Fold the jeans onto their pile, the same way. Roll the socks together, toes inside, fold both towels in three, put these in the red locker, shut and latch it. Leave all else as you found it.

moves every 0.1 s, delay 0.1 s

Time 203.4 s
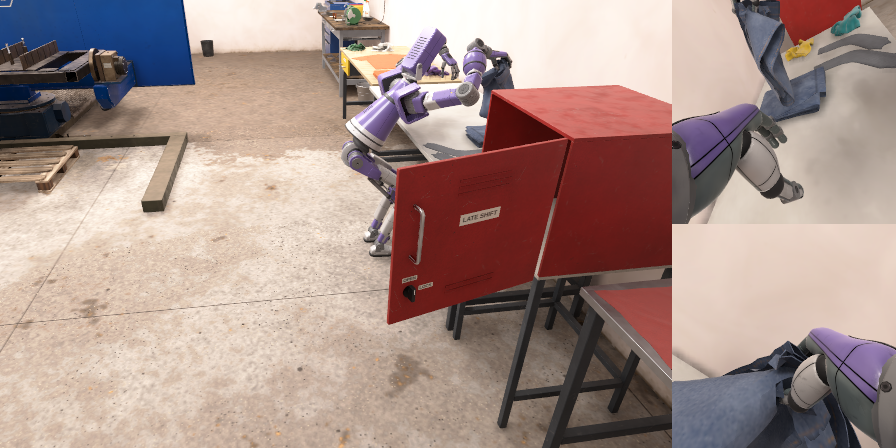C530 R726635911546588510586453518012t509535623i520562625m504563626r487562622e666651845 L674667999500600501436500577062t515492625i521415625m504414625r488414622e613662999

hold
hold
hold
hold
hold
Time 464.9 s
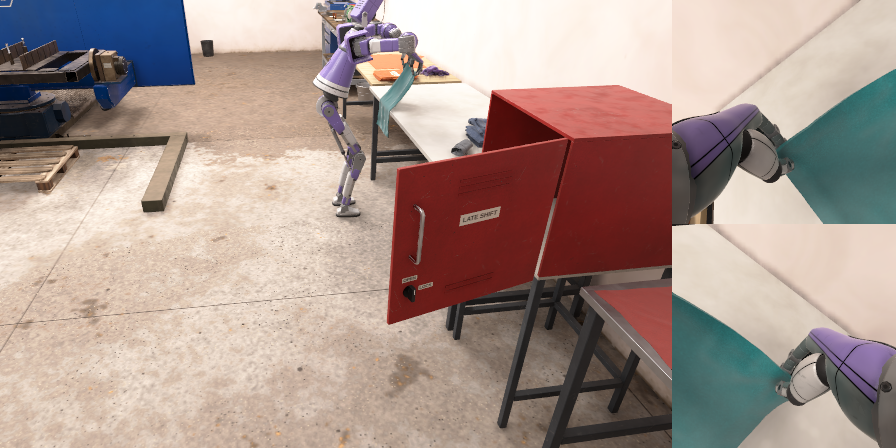C530 R633675999485599497598515515000t515543623i521557625m504555623r488552622e605616982 L624675999486599498402485485001t517459623i521443625m504444625r487448622e574621999

R530519505e507506510 L529518506e508506494
R530520505 L530518505e509508493
R529519505501500499500 L529519504e510509492
R529520505 L529520505500500499500
R529519504501500498500 L529519505500500498500
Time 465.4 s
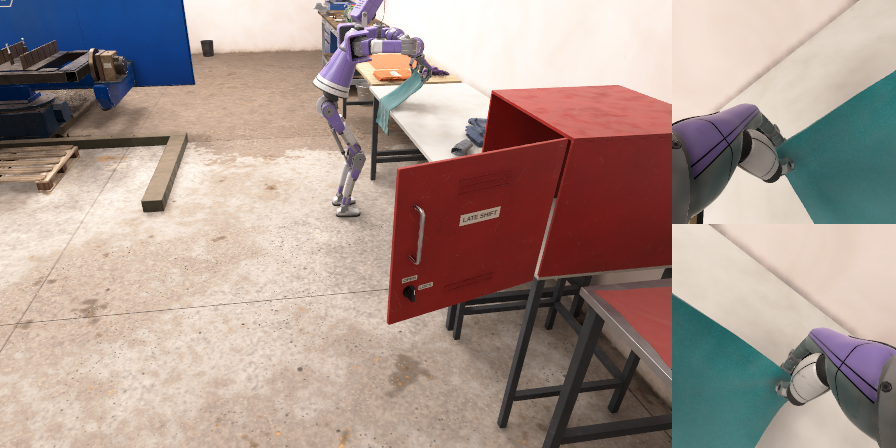C530 R649685999486599498598515515000t515543623i521557625m504555623r488552622e610621988 L640685999486599498402485485001t517459623i521443625m504444625r487448622e580626999

R529520505500500497500 L529520505
R529521505500500497500 L528521504500500497500
R528521505e507510515 L528521504
R527521504501500498500e506509515 L527521505500499497500
R528522504501500497500 L528522504
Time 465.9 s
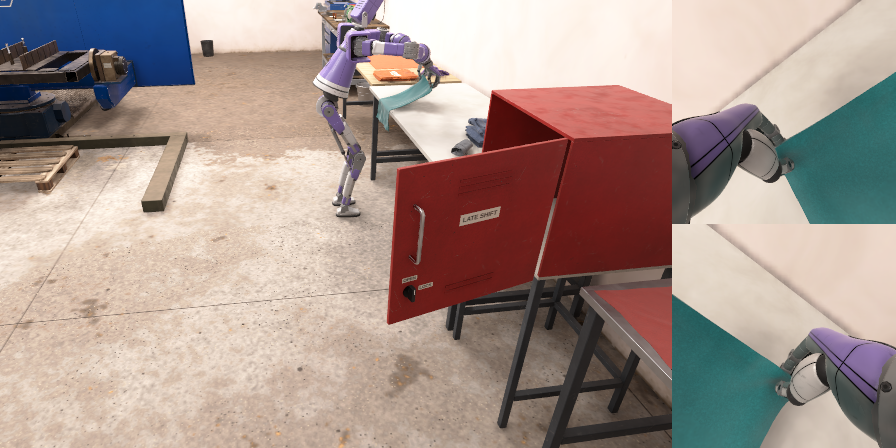C530 R665696999488599498598512515000t515543622i521557625m504555623r488552622e613627996 L655696999488599498402488485001t517459623i521443625m504444625r487448622e585632999

R528523504 L528523504501500498500
R528523505500500498500 L528523504501500498500
R526521505501500497500 L526521504500500497500e510510484
R521517504 L521518504
R515512502500500498500 L515512503500500498500
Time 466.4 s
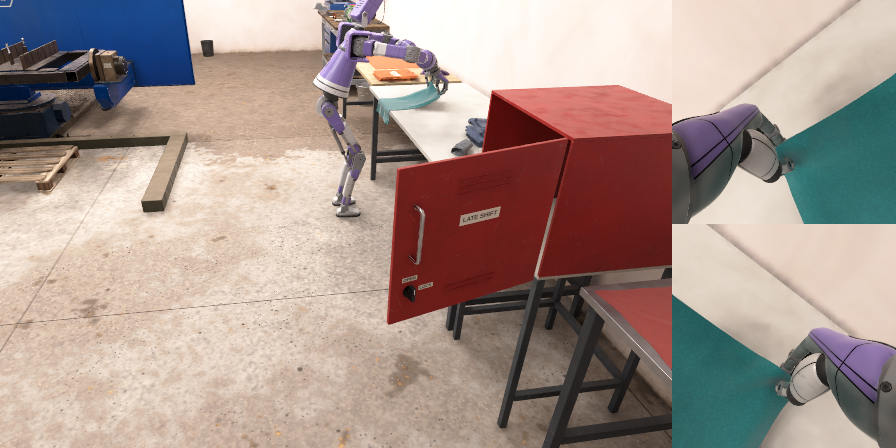C530 R679708999492600499598508516000t515543622i521557625m504555623r488552622e616635999 L670708999492600499402492485001t517459623i521443625m504444625r487448622e591638999

R508507501 L508507501
hold
hold
hold
hold
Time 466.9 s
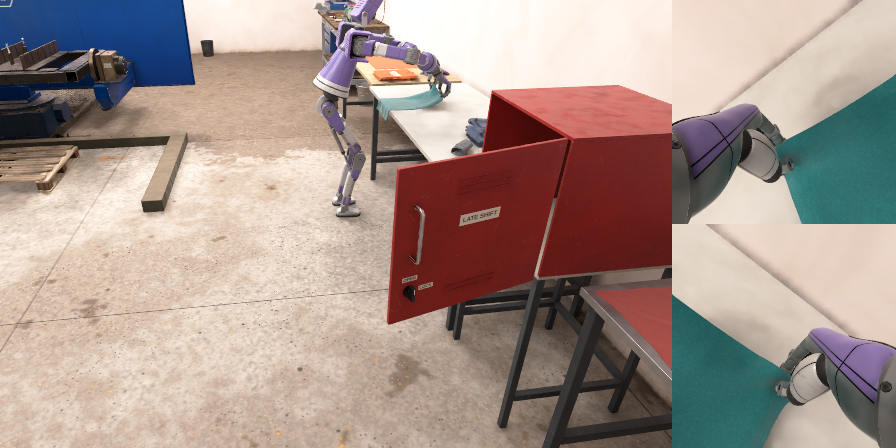C530 R682711999493600499599507516000t515543622i521557625m504555623r488552622e616636999 L673711999493600499401493485001t517459623i521443625m504444625r487448622e591639999

hold
hold
hold
hold
hold
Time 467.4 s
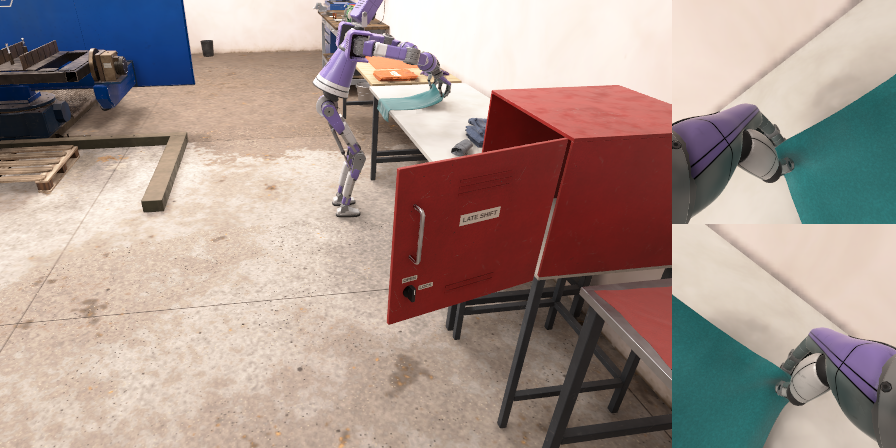C530 R682711999493600499599507516000t515543622i521557625m504555623r488552622e616636999 L673711999493600499401493485001t517459623i521443625m504444625r487448622e591639999

hold
hold
hold
hold
hold
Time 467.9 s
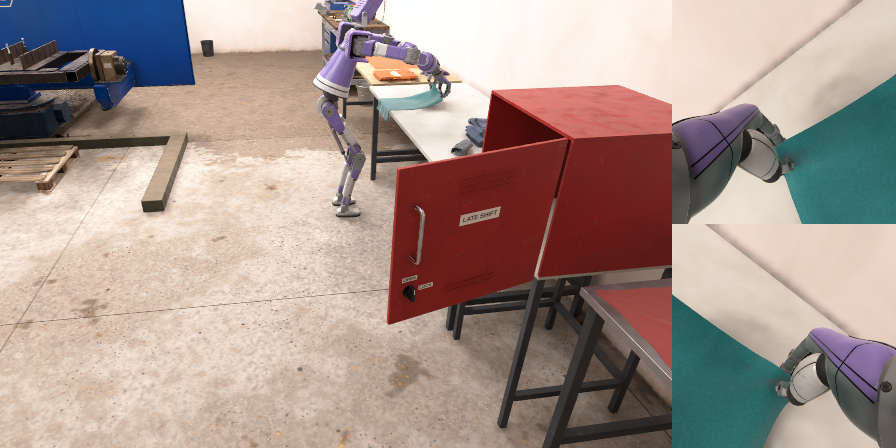C530 R682711999493600499599507516000t515543622i521557625m504555623r488552622e616636999 L673711999493600499401493485001t517459623i521443625m504444625r487448622e591639999

hold
hold
hold
hold
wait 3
R506501501 L506501501
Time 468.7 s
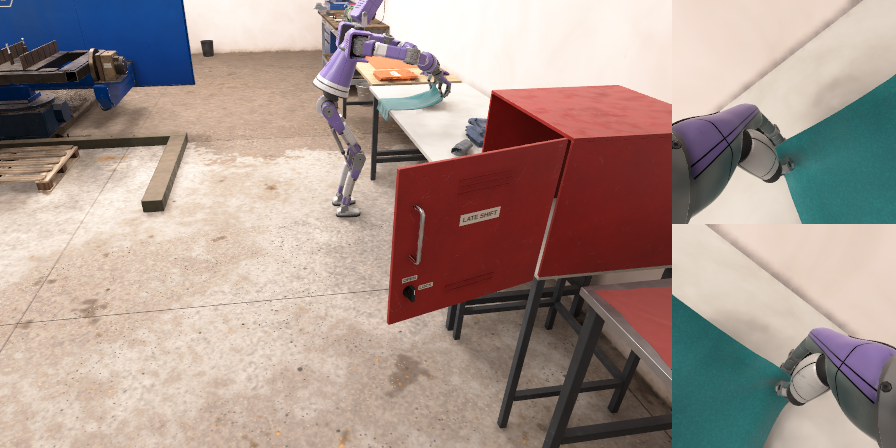C530 R682711999493600499599507516000t515543622i521557625m504555623r488552622e616636999 L673711999493600499401493485001t517459623i521443625m504444625r487448622e591639999

R513503502 L513503502
R519505503 L519504503
R523505504 L523505504
R524505504 L524505504
R524504504 L524505504501500499500
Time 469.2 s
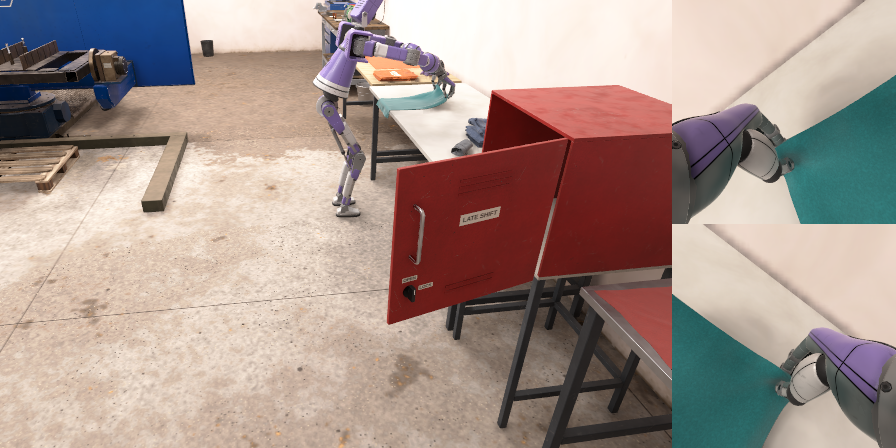C530 R692713999493600499598507516000t515543622i521557625m504555623r488552622e618640999 L683713999492600499401492485001t517459623i521443625m504444625r487448622e596642999

R519504503 L520504503
R514503502501500499500 L514503502
R507502501 L507501501
L502500500
hold
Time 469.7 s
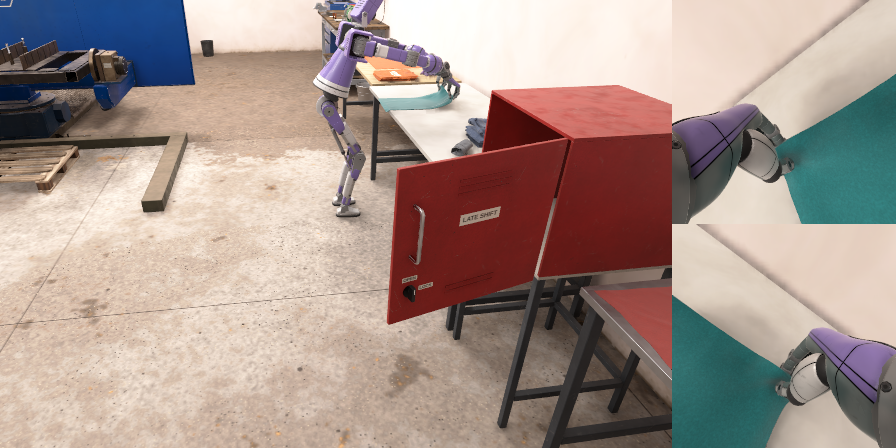C530 R698714999493600499598507516000t515543622i521557625m504555623r488552622e617643999 L689714999493600499401493485001t517459623i521443625m504444625r487448622e599644999

hold
hold
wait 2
R496493499500501499500e502490490 L495493499
R490485498 L489486499500500499500
R483480497500500498500 L483481498500499498500e491484530
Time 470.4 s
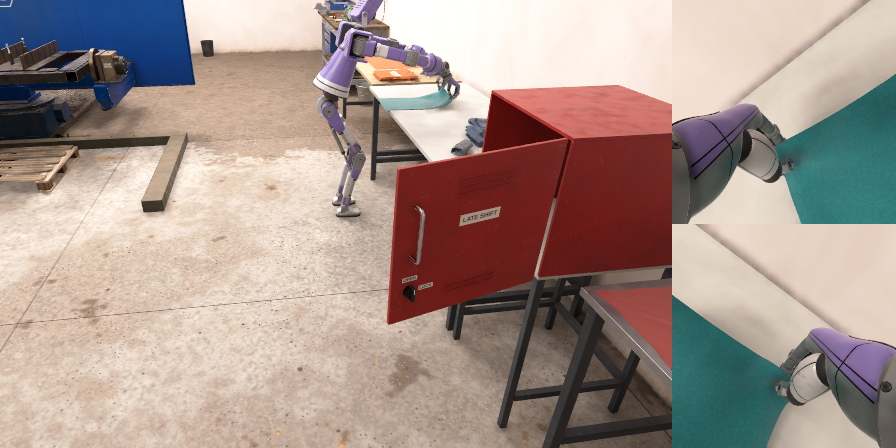C530 R697712999494600499599506515000t515543622i521557625m504555623r488552622e618639999 L688712999494600500401494485001t517459623i521443625m504444625r487448622e597642999

R478480497500500497500 L478480497500499497500e489483532
R474481496500500496500 L474481496500500496500e485485533
R472484496501500495500 L472484496500500494500
R470487495501500494500 L470487495501500493500
R468490495501500493500 L468490495501500494500
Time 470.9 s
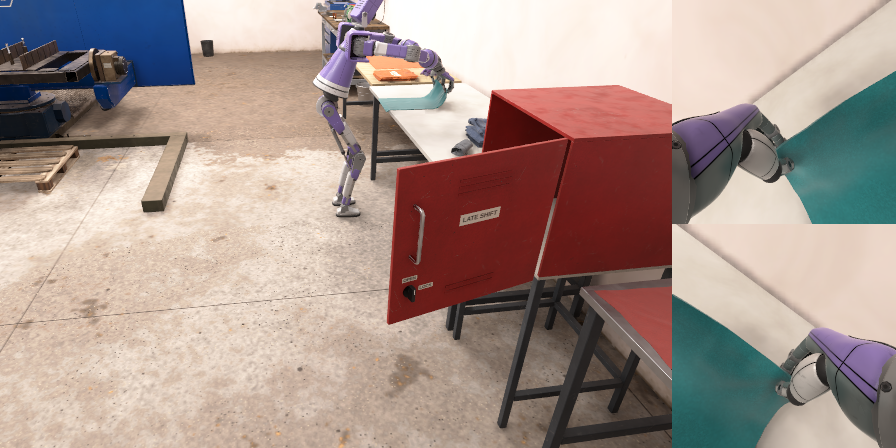C530 R685702999503600500599497515000t515543622i521557625m504555623r488552622e616632999 L675702999503600500401503484001t517459623i521442625m504444625r487448622e589636999

R468493495501500493500 L468493494501500493500
R468498495501500492500 L468498495501500492500
R467503495501499491500e490506478 L466503495502500491500e483506517
R467506495502499490500e490509481 L467505495502500490500e484508514
R466508495502500489500e490513483 L467508494502501489500e484513512
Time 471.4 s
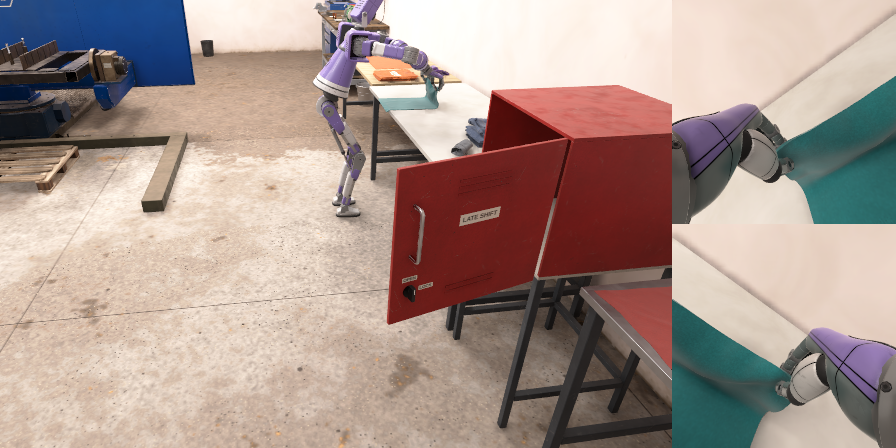C530 R668700999519598502597481515000t515543622i521557625m504555624r488552622e611634991 L659700999519598503403519484001t517459623i521442625m504444625r487448622e580638999

R468510495502500489500e491517487 L468510494502500489500e485517510
R470512495502500489500e491519490 L470512495502500489500e487518507
R471515495501500489500e492521493 L472515495502500489500e488520504
R472519496501500489500e492524497 L473519495501500489500e488522501
R474523496502500489500e492526499 L473523496501500490500
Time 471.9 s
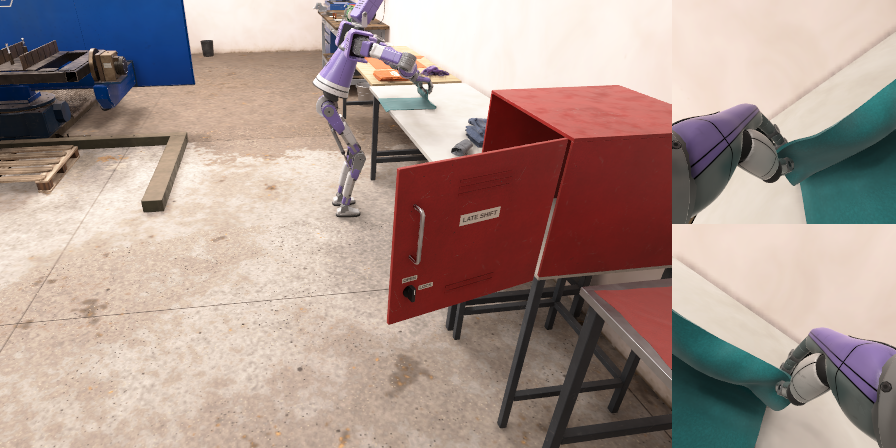C530 R652706999539592506591460514000t515543622i521557625m504555624r488552622e606644986 L643706999539592506409540485001t517459623i521442625m504444625r487448622e573649999

R476524496502500490500 L476524496502500490500
R476527496501500490500 L476526496502500490500
R478526497501500490500 L478526496502500490500
R480526497501500491500 L480526497502500491500e493523491
R484523497501500493500 L484522497501500492500e496518491
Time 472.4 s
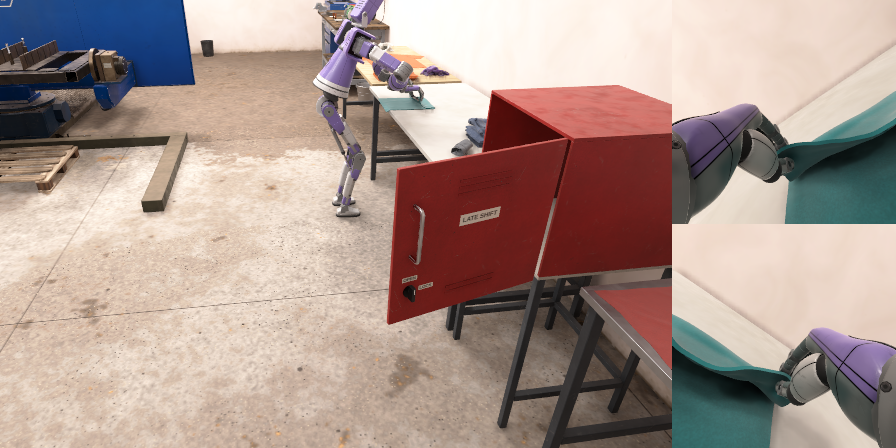C530 R640719999556583508582444513000t515544622i521557625m504555624r488552622e601659987 L631719999555583509418556487001t517458623i521442625m504443625r487448622e568662999

R490516498501500495500 L490516498501500495500
R494509499500500497500 L495509499
L498503500500500499500
hold
hold
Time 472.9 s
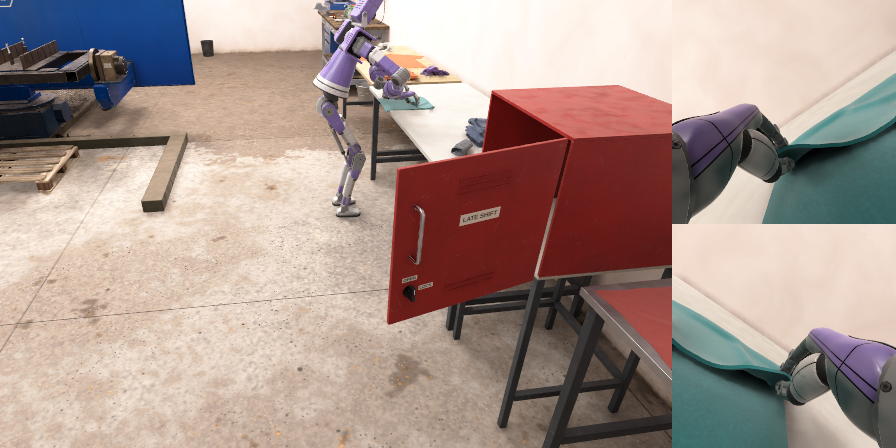C530 R636724999561579509578438512000t515544622i521557625m504555624r488552622e599663989 L627724999561579509422562487001t517458623i521442625m504443625r487448622e567666999

hold
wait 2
R501499500t501509496i500491496m500498499r500502500 L500499500t500489496i500509497m500504498r500498500
Rt500499500i500497499m500502501r500505500 L500498500t499500500i500503499m500500499r500495500
R500498499t500491502i500502500m500504502r500507500 L500498501t498507502i500499500m500497500r500492500
R500498499t500488502i500505500m500507501r500509500 L500498501t498511502i500496500m500495500r500492500
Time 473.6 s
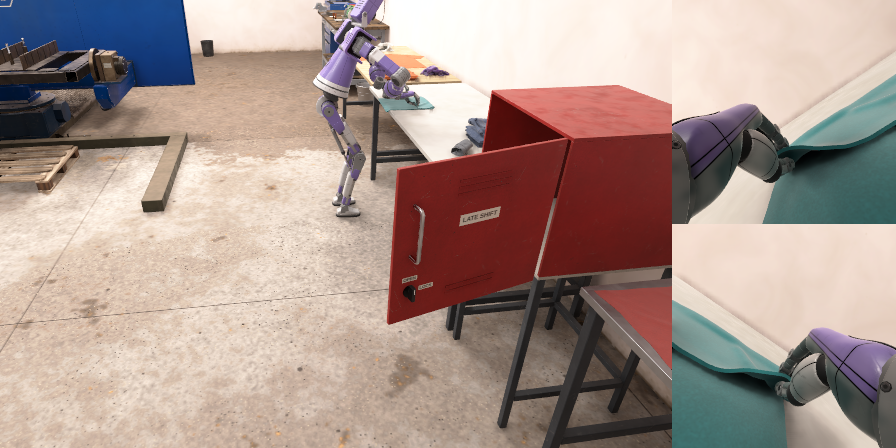C530 R636724999561579509578438512002t515541623i521558625m504557625r488557622e599663989 L627724999561579509422562487004t516461623i521442625m504442625r487443622e567665999

R500498500t500490502i500504500m500503501r500504500 L500498500501500500500t498509501i500497500m500497500r500496500
R500498500t500492501i500506500m500505500r500506500 L500498500t499507500i500495500m500495500r500495500
R499498499501500500500t500498500i500502500m500502500r500502500 L499498500500500501500t500502500i500498500m500498500r500498500
R494499499501500501500t500498500i500503500m500503500r500503500e501497499 L495499500t500502500i500497500m500497500r500497500
R489499499r500502500 L489499498500500501500m500498500r500498500
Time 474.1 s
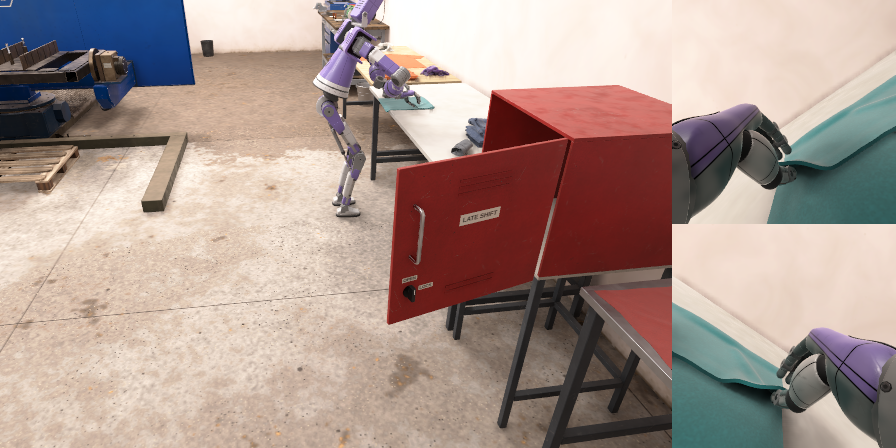C530 R635723999561579510578439512019t515530625i521564625m504564625r488564622e599662988 L626723999560579510422561488019t515470624i521436625m504436625r487436622e566665999

R486499498499500501500t500498500m500502500 L486500498500500502500
R486500497499500502500i500501500 L486500498t500501500i500499500m500499500r500499500
R486500498500500502500r500501500 L486499498500500501500
R486499498500500502500t500498500i500502500m500502500r500502500 L486498497500500502500t500503500i500497500m500498500r500497500
R488493498499499503500t500498500i500502500m500502500r500502500 L488493498499500504500m500498500e499496504
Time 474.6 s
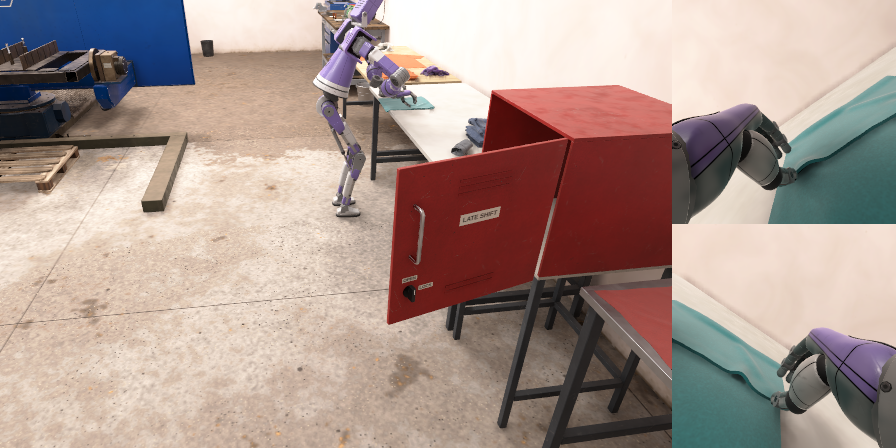C530 R628722999558581509580441512023t515528625i521566625m504566625r488567622e597663986 L619722999558581510420559488023t515472624i521434625m504434625r487433622e564666999

R490486498499500505500t500498500i500502500m500502500r500502500 L490487499499500505500m500498500e501491506
R492483498499500506500t500497500i500503500m500503500r500503500 L492483500499500506500t500503500i500497500m500497500r500498500
R492483498499500506500t500498500i500502500r500502500e503487493 L492483499499500506500r500498500
R492483497499500506500t500496500i500504500m500504500r500504500e503487494 L491483499499500506500t500504500i500497500m500496500r500496500
R492485498499500506500 L492485499499500506500i500498500
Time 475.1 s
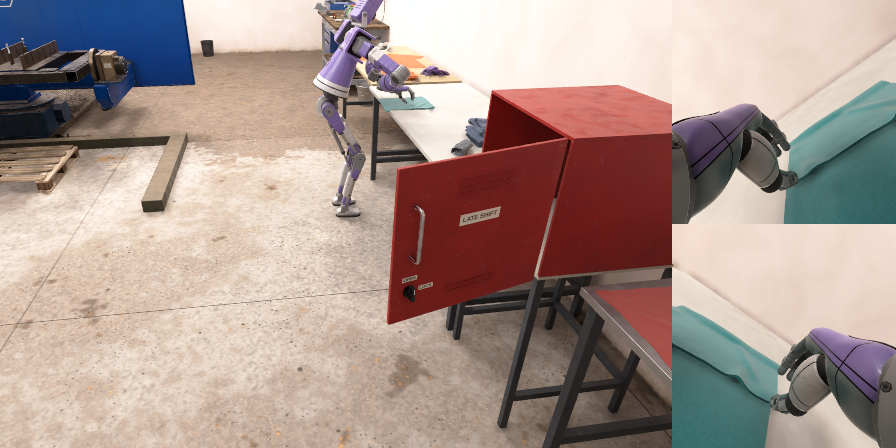C530 R623714999550586508585450513031t515524625i521570625m504570625r487571622e598658983 L613714999549587508414550487032t515477624i521430625m504430625r487429622e563661999

R495490499499500504500i500502500 L495490500
hold
hold
hold
L500500499 B496500500
B485502500
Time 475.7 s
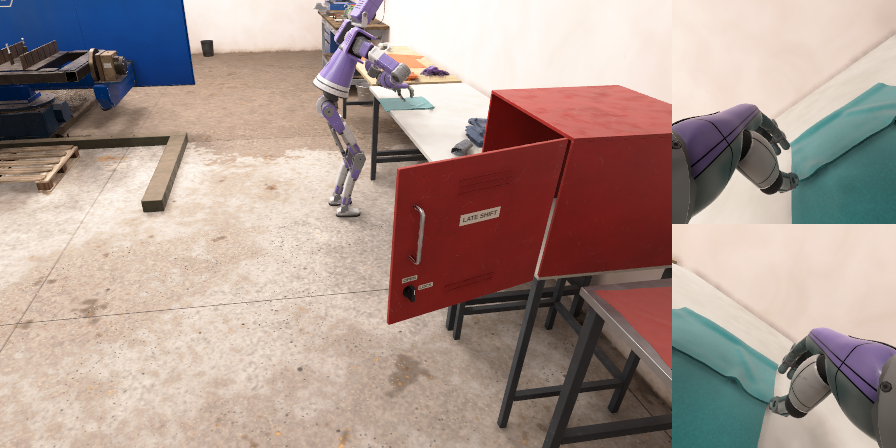C530 R621712999546588507587453514035t515522625i521572625m504572625r487573622e598656982 L612712999546588508413547486035t514478624i521428625m504428625r487427622e562660999

B469503501
L496499500500500500500 B455505501
B446506501
B443506500
R500500500 B445505501
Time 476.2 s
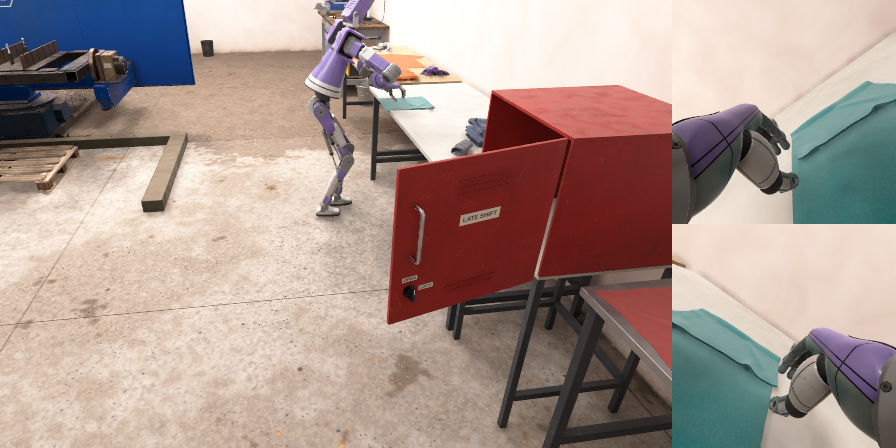C530 R601712999546588507587453514035t515522625i521572625m504572625r487573622e575656981 L591712999546588508413547486035t514478624i521428625m504428625r487427622e539660999

B456504501
L502500500 B469503501
B485502500
hold
hold
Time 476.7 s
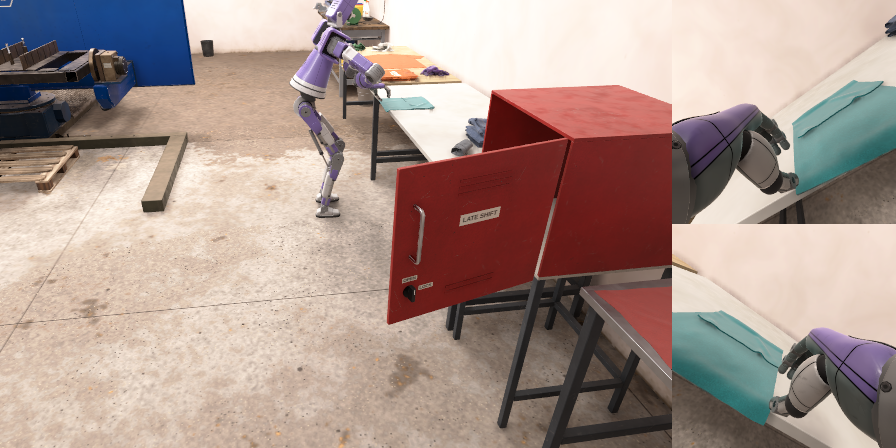C530 R582712999547588507587453514035t515522625i521572625m504572625r487573622e560656980 L573712999546588508413547486035t514478624i521428625m504428625r487427622e524660999

hold
hold
hold
hold
hold
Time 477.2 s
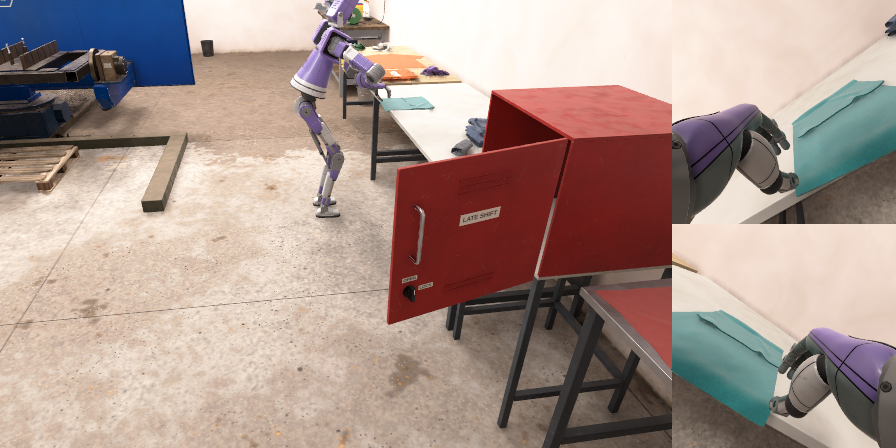C530 R583712999547588507587453514035t515522625i521572625m504572625r487573622e561656980 L574712999546588508413547486035t514478624i521428625m504428625r487427622e525660999

R501508500502499497500t500498500i500502500m500502500r500502500 L502507501499501496500t501502500i500498500m500498500r500499500
R501516500504498493500 L503515502498502492500t501503500i500497500r500498500
R501520500505497492500t500497500i500503500m500503500r500503500 L502519503497503491500t500503500i500497500m500497500r500497500
R502519500506497492500 L502518503497503491500i500498500
R502520500506498492500t500496500i500503500m500503500r500503500 L503518503498503491500t500503500i500497500m500497500r500497500
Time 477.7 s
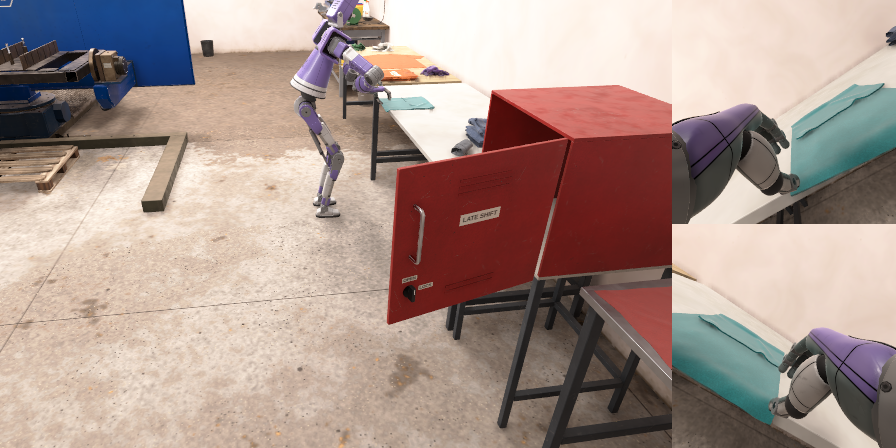C530 R584718999554583514582444514041t515519625i521575625m504575625r487575622e558661980 L575718999555583504418555487041t515481624i521425625m504425625r487425622e521663999

R501520500506498492500t500498500r500502500 L503518503498503491500e498508496
R501519500505497492500t500496500i500503500m500503500r500503500e489516501 L503518503497503491500t500503500i500497500m500497500r500497500
R502518500505497492500t500498500e486518500 L503518502497503492500t500501500i500499500m500499500r500499500
R503517500503498494500t500498500i500502500m500502500r500502500e490515503 L504516502498502495500
R504515501502499495500t501498500 L506513502t500498500i500502500m500502500r500502500
